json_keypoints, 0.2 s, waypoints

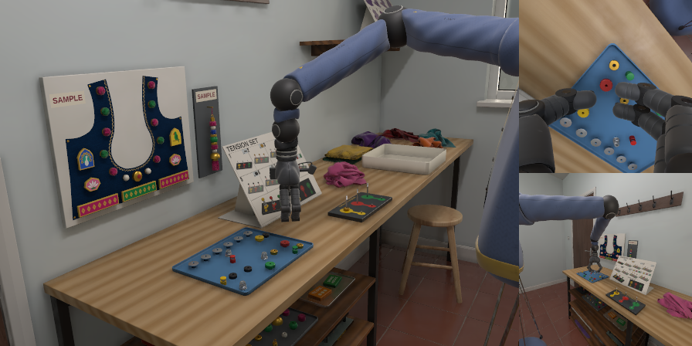R 739 -126 96, 0 -1 -100, -67 74 -1, 22, tips 0 -23 159, 15 21 160, -15 21 160. Camera 3 915 581, 61 -75 -26, -78 -62 -4
{"arm": {"points": [739.2, -124.5, 215.8, 753.3, -141.4, 96.0, 725.1, -110.0, 95.6], "thumb": [0.0, -23.4, 159.0], "index": [15.2, 21.4, 160.5], "middle": [-15.2, 21.2, 160.1]}}

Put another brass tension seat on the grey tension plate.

{"arm": {"points": [740.5, -84.2, 197.4, 755.0, -99.2, 77.3, 724.5, -70.1, 77.4], "thumb": [0.0, -23.3, 159.0], "index": [15.2, 21.3, 160.5], "middle": [-15.2, 21.3, 160.0]}}
